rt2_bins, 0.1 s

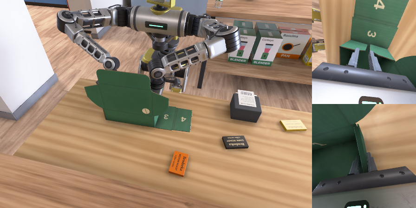R 463 -118 30, 43 6 -90, 11 -99 -2, 18. L 419 107 82, -15 -2 -99, 98 9 -15, 28. Base. Camera 1070 307 711, -69 -22 -68, -31 95 0

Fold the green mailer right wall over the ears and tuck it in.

0 128 128 128 128 127 129 232 128 128 128 128 128 128 184 128 128 128
